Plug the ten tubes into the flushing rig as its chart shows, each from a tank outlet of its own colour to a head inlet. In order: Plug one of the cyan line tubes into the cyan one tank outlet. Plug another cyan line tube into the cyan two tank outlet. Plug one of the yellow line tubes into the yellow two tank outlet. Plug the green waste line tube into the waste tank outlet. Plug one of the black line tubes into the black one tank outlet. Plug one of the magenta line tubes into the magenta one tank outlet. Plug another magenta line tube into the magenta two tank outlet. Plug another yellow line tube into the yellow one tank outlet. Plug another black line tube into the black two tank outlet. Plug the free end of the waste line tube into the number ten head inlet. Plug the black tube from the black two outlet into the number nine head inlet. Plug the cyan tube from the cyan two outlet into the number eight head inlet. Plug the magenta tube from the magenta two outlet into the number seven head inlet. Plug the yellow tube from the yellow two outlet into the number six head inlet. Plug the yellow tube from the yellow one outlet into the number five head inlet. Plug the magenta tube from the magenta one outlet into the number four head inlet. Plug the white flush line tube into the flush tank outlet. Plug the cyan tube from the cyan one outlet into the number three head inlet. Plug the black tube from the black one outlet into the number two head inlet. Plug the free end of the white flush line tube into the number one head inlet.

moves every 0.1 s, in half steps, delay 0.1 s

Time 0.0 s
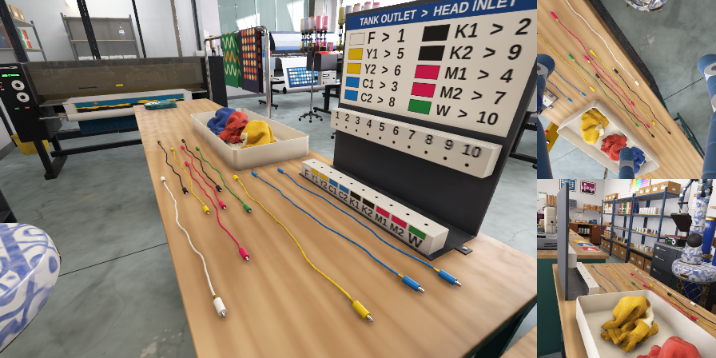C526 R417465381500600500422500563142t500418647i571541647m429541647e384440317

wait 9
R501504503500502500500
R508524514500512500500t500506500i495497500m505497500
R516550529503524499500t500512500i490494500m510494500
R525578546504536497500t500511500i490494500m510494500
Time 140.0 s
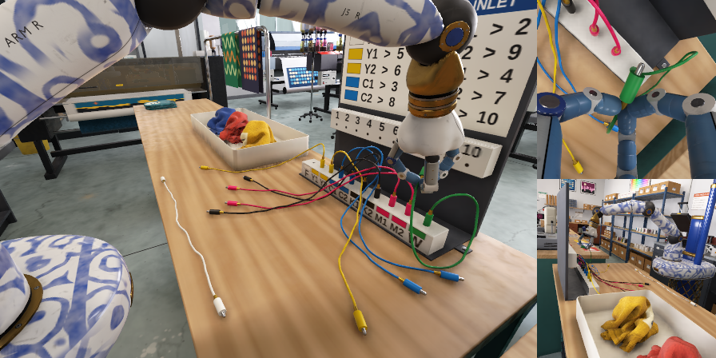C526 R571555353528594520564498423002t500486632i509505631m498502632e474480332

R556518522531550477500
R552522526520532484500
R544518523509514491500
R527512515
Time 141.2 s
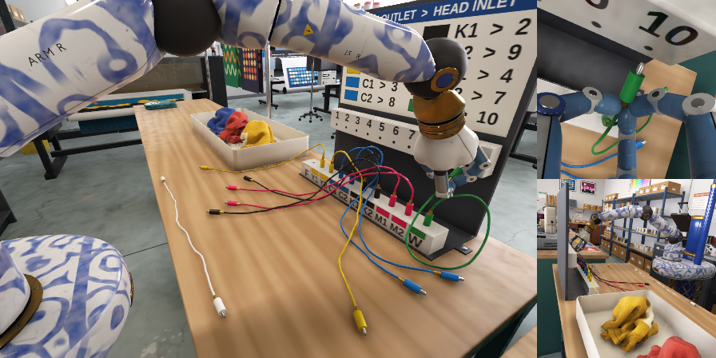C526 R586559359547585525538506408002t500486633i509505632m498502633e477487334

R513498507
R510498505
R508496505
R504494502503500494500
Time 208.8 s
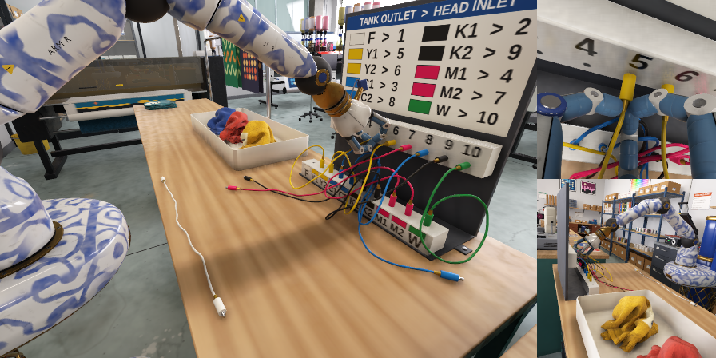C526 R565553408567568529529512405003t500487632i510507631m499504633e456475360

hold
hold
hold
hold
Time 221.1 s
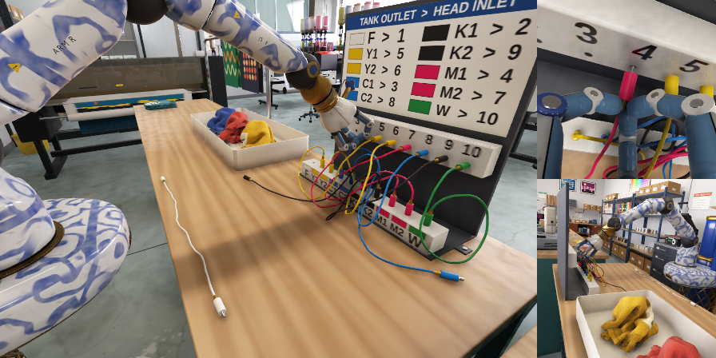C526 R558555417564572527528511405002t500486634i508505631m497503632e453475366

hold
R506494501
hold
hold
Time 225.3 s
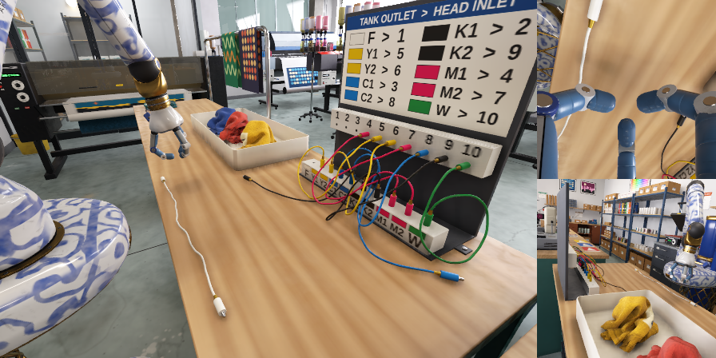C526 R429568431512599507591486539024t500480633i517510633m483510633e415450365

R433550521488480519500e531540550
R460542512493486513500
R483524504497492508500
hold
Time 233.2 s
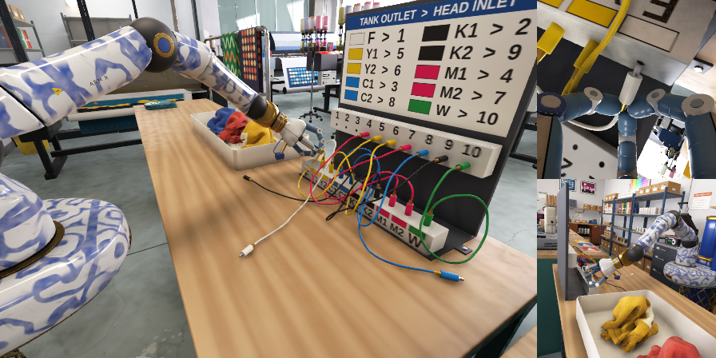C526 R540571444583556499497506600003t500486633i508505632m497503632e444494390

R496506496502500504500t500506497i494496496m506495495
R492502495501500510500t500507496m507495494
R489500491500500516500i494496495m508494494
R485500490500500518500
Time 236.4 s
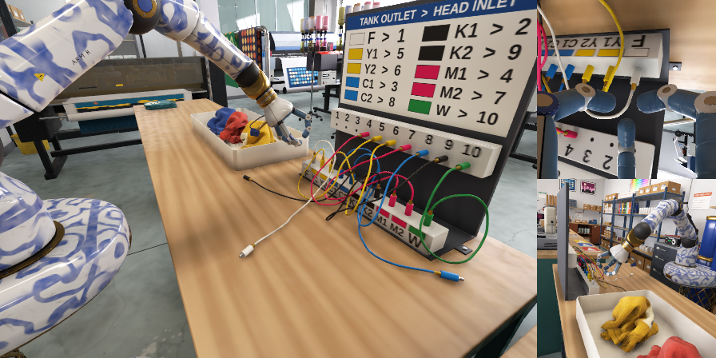C526 R522561437560580493525489596024t500480633i517510632m483510632e443478380

R472492465534562522500
R473494467534560522500
R474494465534562520500e510478465
R472492463534562520500
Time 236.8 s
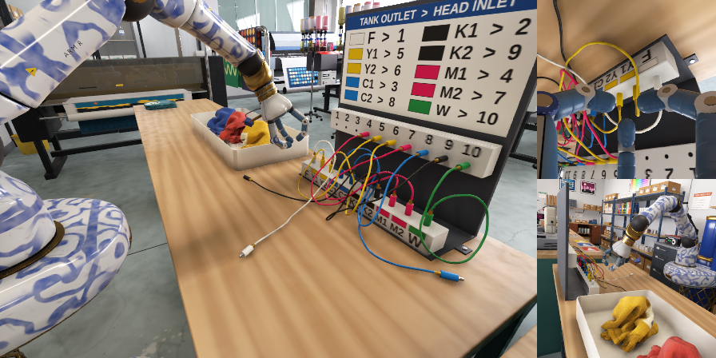C526 R516560430545589491566474570024t500480633i517510632m483510632e443473375

R478492461532562520500
R484494460528564519500
R499496456526566519500
R513498453524566517500
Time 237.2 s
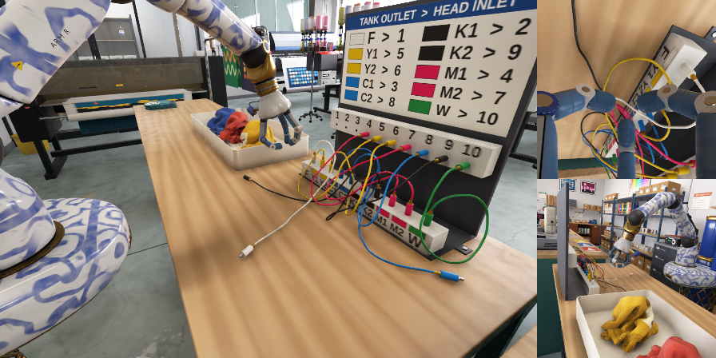C526 R511558422529595495593473526024t500480633i517510632m483510632e444468368

R522498450524566517500
R524498450524566517500
R524498448522568517500
R524498448519568514500
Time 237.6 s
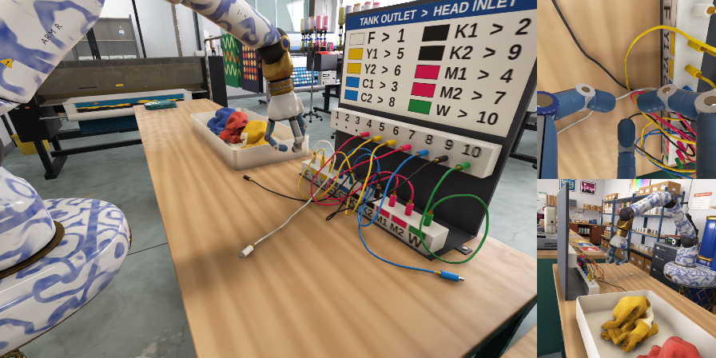C526 R515558412517599501595484474024t500480633i517510632m483510632e447467361

R524498446517568514500
R524498442515568514500
R526498443515568512500
R524498442513568511500
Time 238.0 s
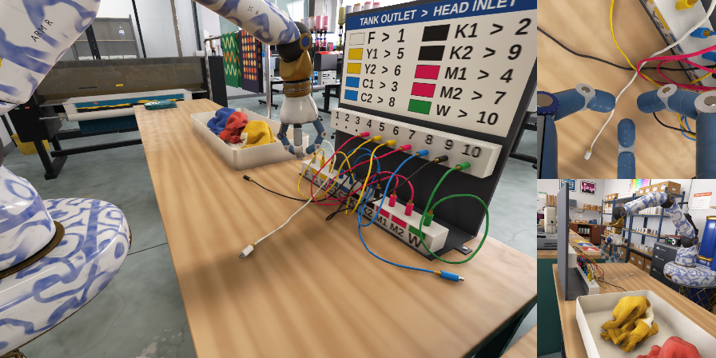C526 R520558400509599507571499429024t500480633i517510632m483510632e450466356

R525498440511568511500
R527498441511570511500
R527498439507570511500e513502475
R525498438505570511500
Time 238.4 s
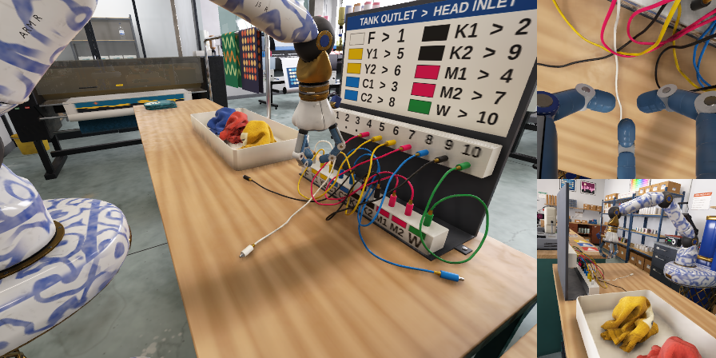C526 R526557388505599511526510404024t500480633i517510632m483510632e452466351

R527498437503568510500
R525498440503564508500
R519498454501552506500
R513498469502534504500
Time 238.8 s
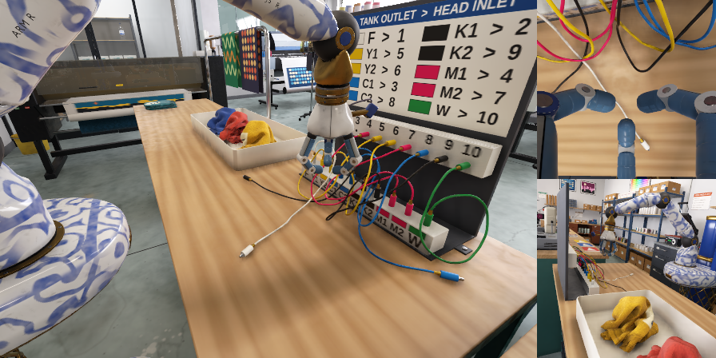C526 R531557375504599512477512404024t500480633i517510632m483510632e454467347

R508500485500516502500
R503500494500506502500
hold
hold
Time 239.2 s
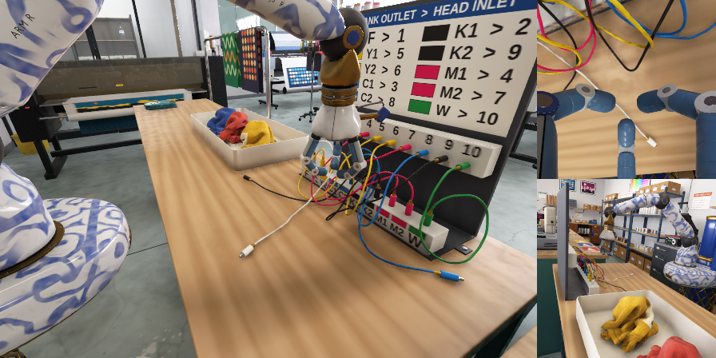C526 R532557372503599512465512407024t500480633i517510632m483510632e455467346

hold
B500495500
B500485500
B499473500
B499463499
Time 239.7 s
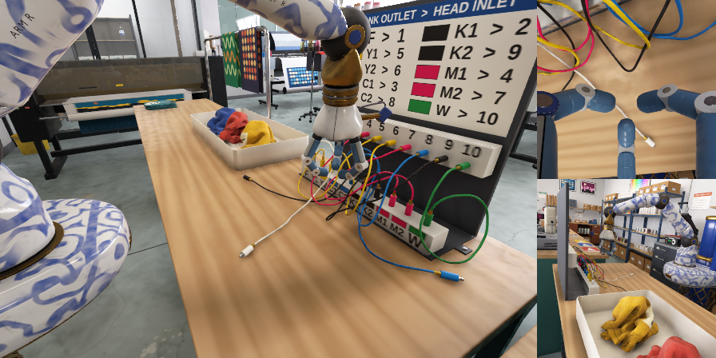C526 R533557370503599511465512407024t500480633i517510632m483510632e457468344

R500500498 B499456499
B499451500
B498447500
B498448499
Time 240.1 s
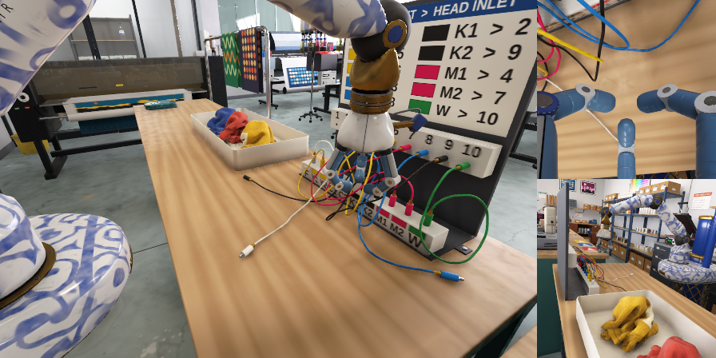C526 R542557353503599511465512407024t500480633i517510632m483510632e465468328

B499450499
B499454500
B499460500
B499470500
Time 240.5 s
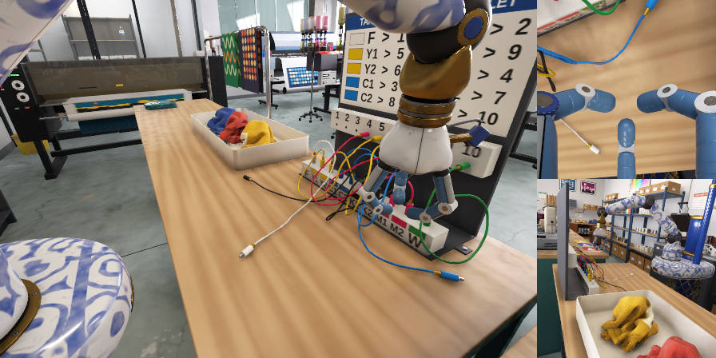C526 R552557334503599512465512407024t500480633i517510632m483510632e475468309

B500480500
hold
hold
hold
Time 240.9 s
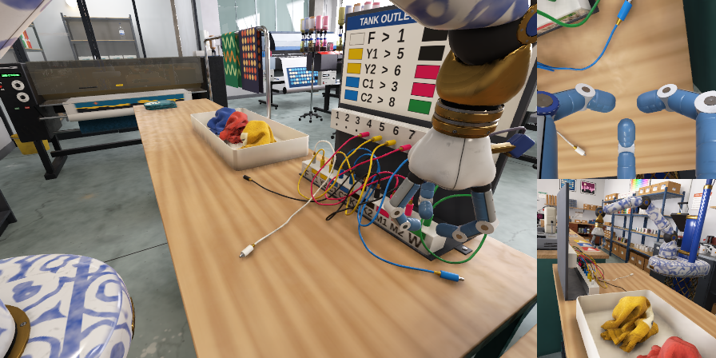C526 R556557326503599512465512407024t500480633i517510632m483510632e479468301

hold
hold
hold
R513514505
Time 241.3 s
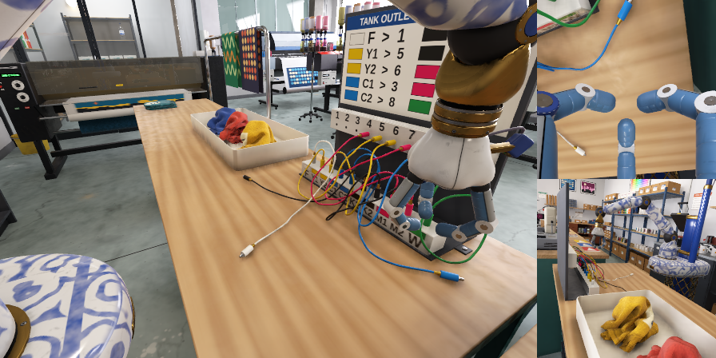C526 R556557326503599512465512407024t500480633i517510632m483510632e479468301

R531530513
R548548523498498500500
R558558526
R558566526500500498500
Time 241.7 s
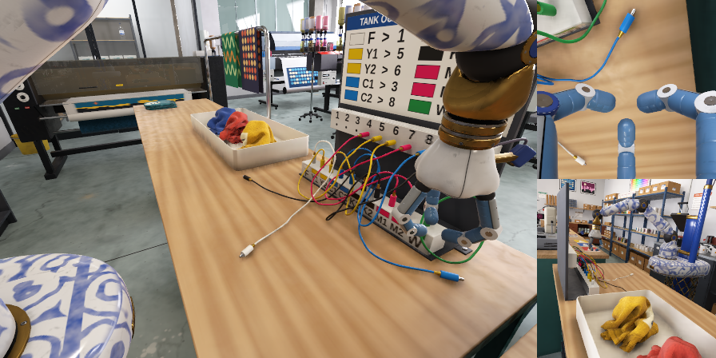C526 R562563329503599511466511407024t500480633i517510632m483510632e484475303

R552564524502502498500
R538550518
R525536511
R512518505
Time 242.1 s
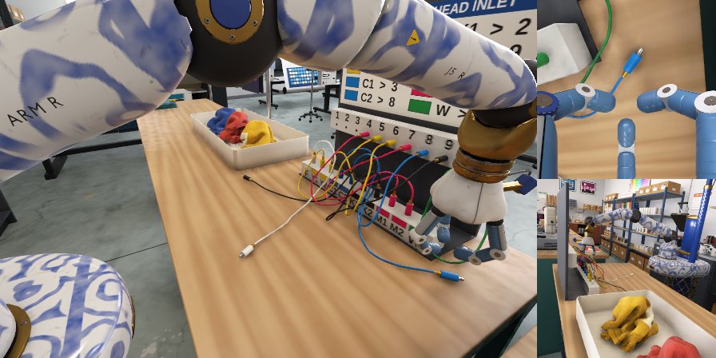C526 R572575334503599511465511407024t500480633i517510632m483510632e494494306

R504506500500502498500
hold
R500498500
R500502500500502500500
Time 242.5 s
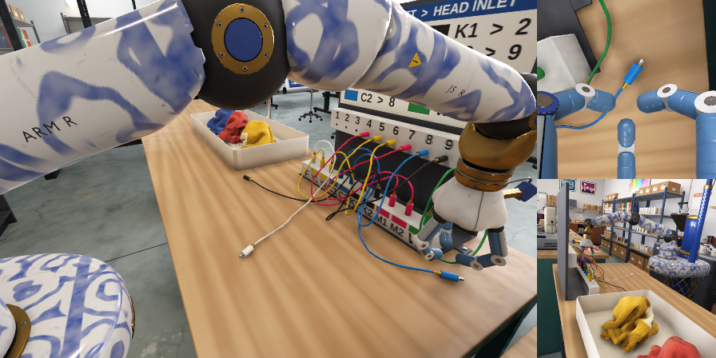C526 R574578334503599511465512407024t500480633i517510632m483510632e495497306

R502522502502512502500
R504544504502522502500
R504554504502520502500
R502550504502514500500
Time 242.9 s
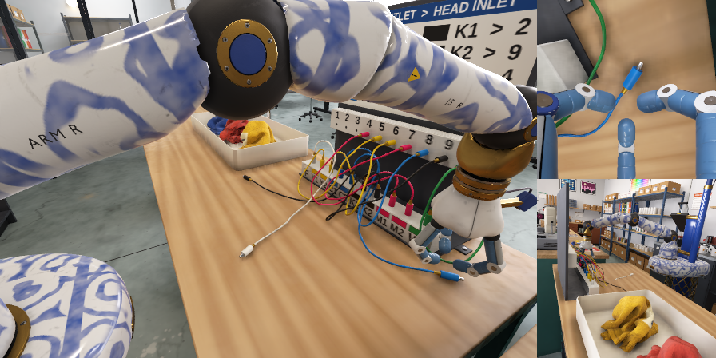C526 R574583334503599511457512411024t500480633i517510632m483510632e496500307

R502538502
R500526500
hold
R500502500
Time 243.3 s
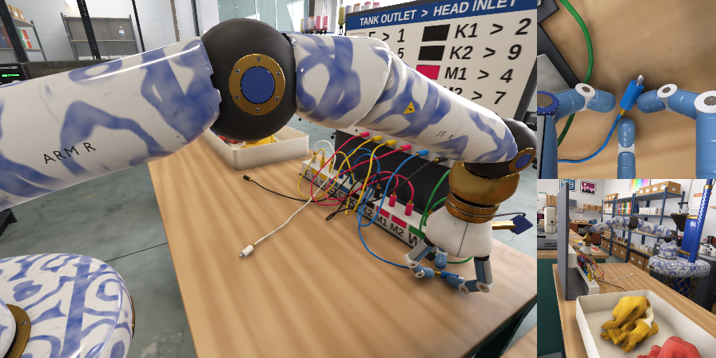C526 R574591335504599512451512413024t500480633i517510632m483510632e497505308

R500500500
hold
hold
R500500500
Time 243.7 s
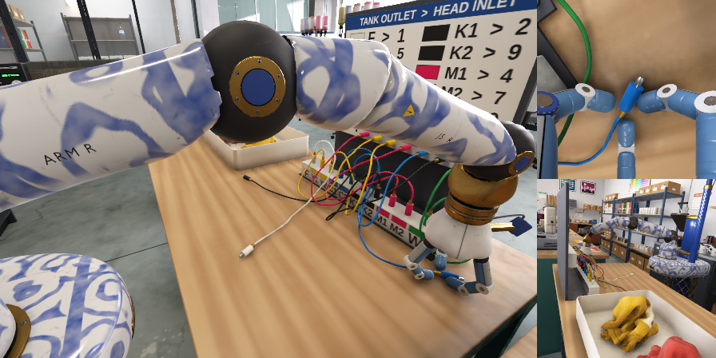C526 R574592335504599512451512413024t500480633i517510632m483510632e497505308

R500502500i500500501
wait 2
Rt500502500i499499501m502499500
Rt500505500i496498501m504498500
Rt500505500m504498500
Rt500505500i496498500m504498500
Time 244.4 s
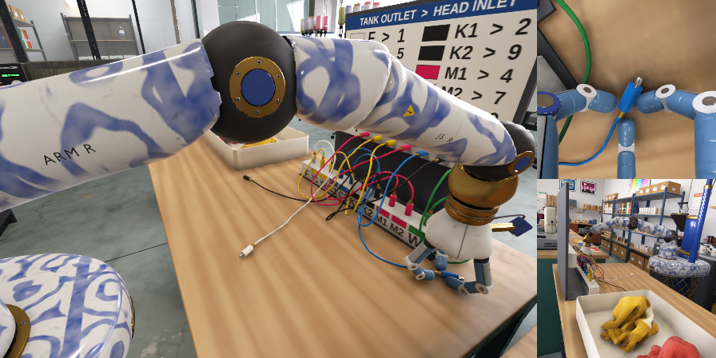C526 R575592335504599512451512413020t500482633i515509632m485509632e497505308

Rt500499500i500501500m504498500
Ri501500500m504497500
Rm505497500
Rt500503498i497498499m502499498
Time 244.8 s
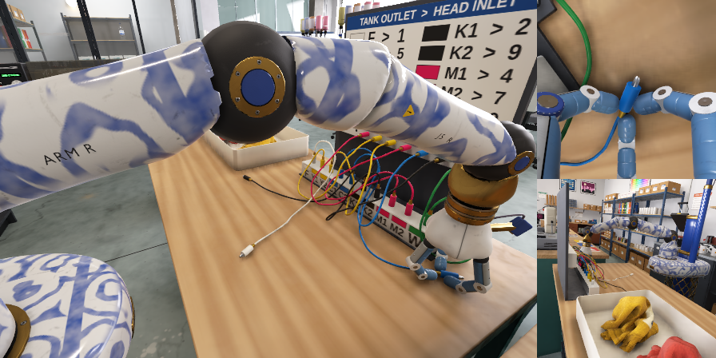C526 R575592335504599512452512413015t500483633i514508632m489507633e497505308

Rt500506497i494497497m503498496
Rt500508496i491495495m505497494
Rm505497496
Rt500503499i497497498m502499500
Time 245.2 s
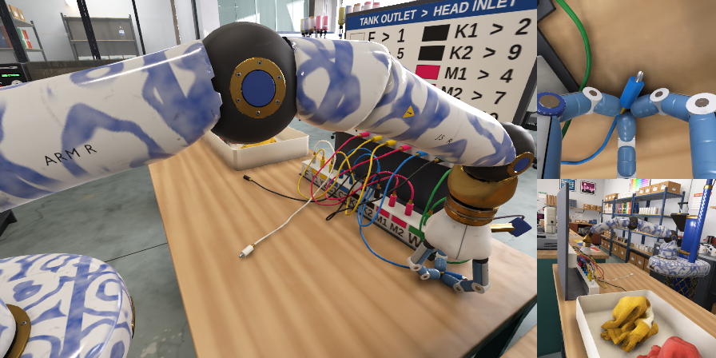C526 R574592335504599512451512413007t500487631i510507631m493504629e497505308

Rt500503499
Rt500502500i501499501m499500501
hold
hold
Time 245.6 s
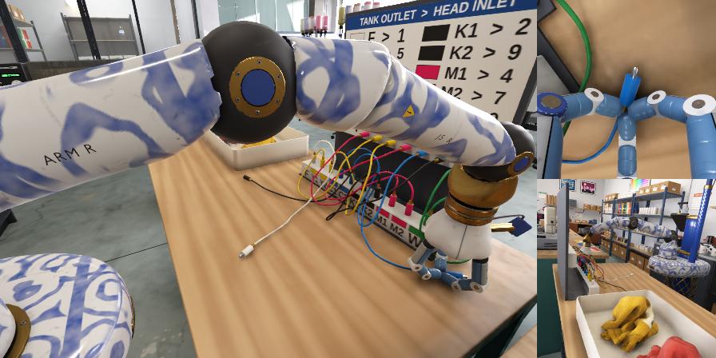C526 R574592335504599512451512413004t500488631i508506630m494505629e497505308

R500498500t500501500i501499501m498500501
R500496500t500498500i504500501m495502502
R500496500t500497501i506501502m493503503
Rt500496501i506502502m493503503
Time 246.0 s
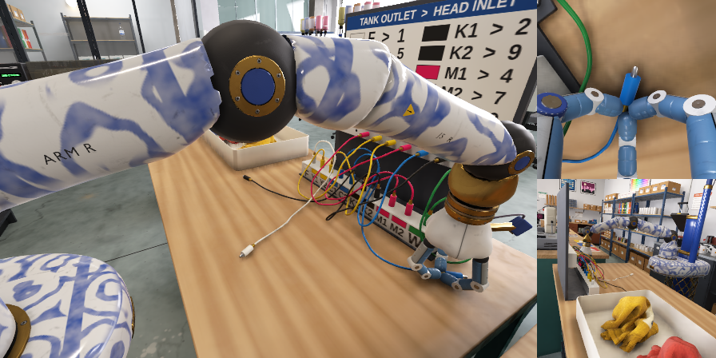C526 R574591335504599512451512413006t500487632i509507631m492505630e497505308

R500498500m496502501
Rt500499500
R500500500
R500502500
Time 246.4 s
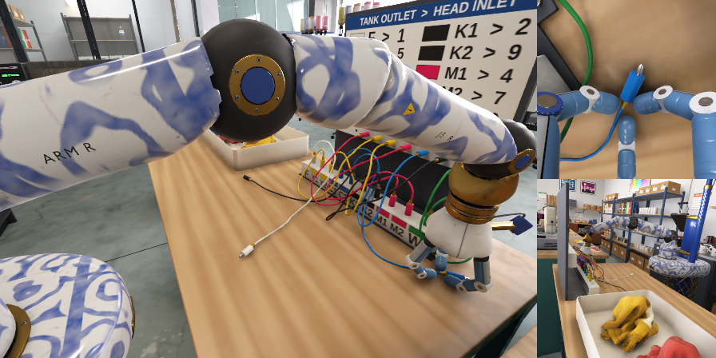C526 R574591335504599512451512413017t500484633i514508633m486508632e497504308

R500504500
R500504500
hold
hold
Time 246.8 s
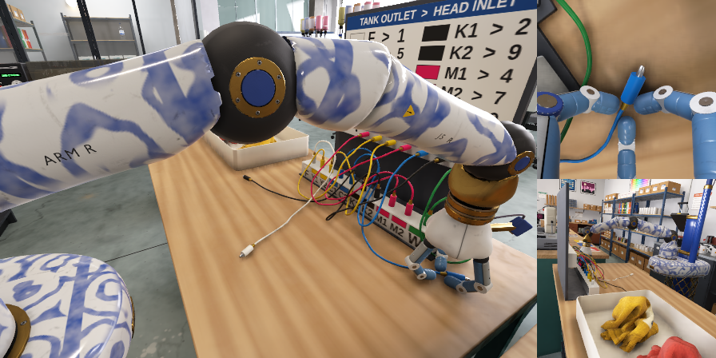C526 R575592335504599512451512413017t500484632i514508632m486508632e497505308

Rt500505500i496498500m504497500
hold
Rt500505500i496498500m504498500
Rt500499500i501500500m504498500
Rm504497500
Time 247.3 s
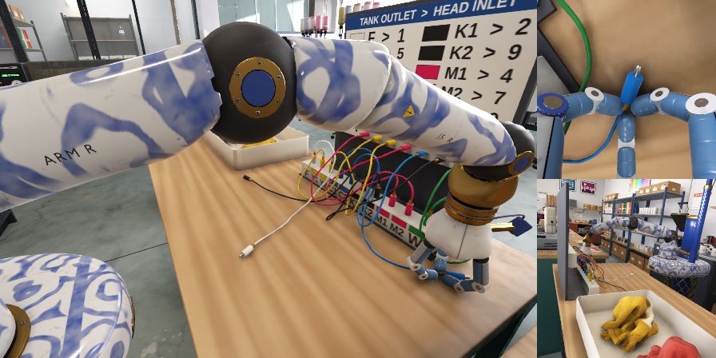C526 R575592335504599512451512413009t500488633i511507632m489506633e497505308

Rm504497500
Rm504497500
Rm505497500
hold
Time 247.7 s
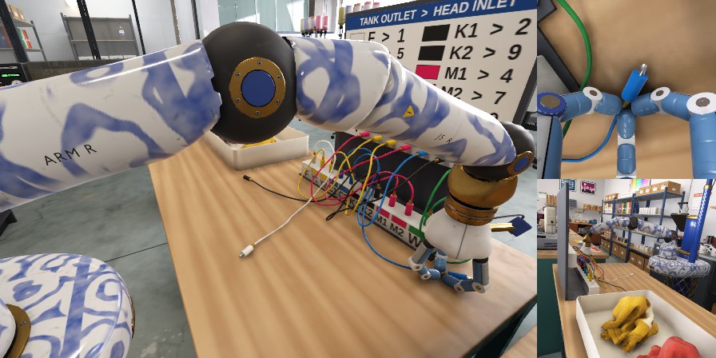C526 R574592335504599512451512413008t500486633i512507632m494504633e497505308

Rm505497500
Rt500502499i498499499m502499498
Rt500505497i495497497m504498495
Rt500507496i492495495m507496493
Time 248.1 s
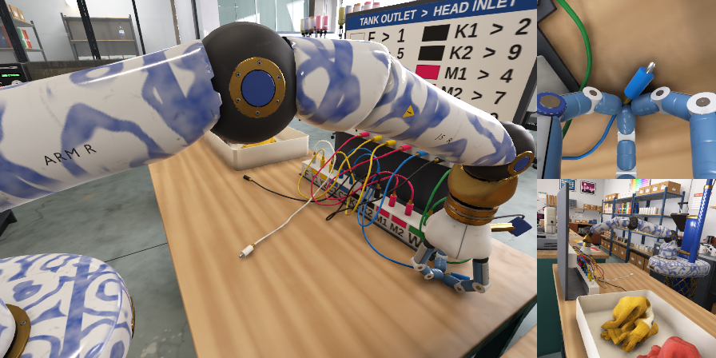C526 R574592335504599512451512413004t500486633i512507632m498501633e497505308

hold
Rt500506497
hold
Rt500504498i497498498m505496496
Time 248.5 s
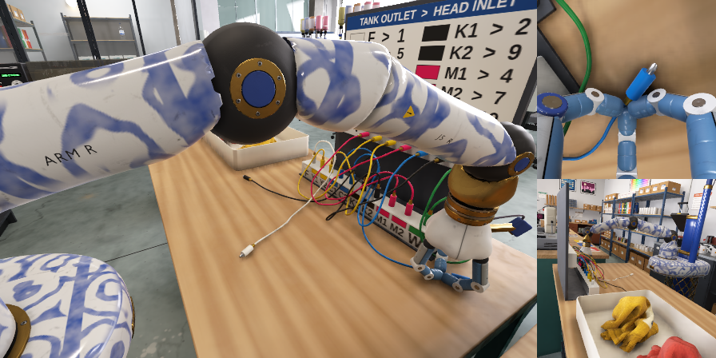C526 R575592335504599512451512413001t500488632i509505630m498502632e497505308

Rt500502499i499499500m503497498
hold
R500486500
R500458500i498499499m504497497
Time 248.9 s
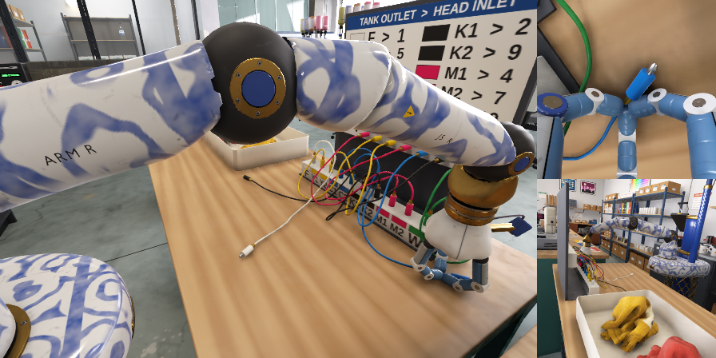C526 R575592335504599512451512413002t500488632i510506631m497502633e497505308

R494428503499492494500
R478406514496478481500t500503499
R455406529493466473500t500504498
R424422552491460467500i497498498m505496496
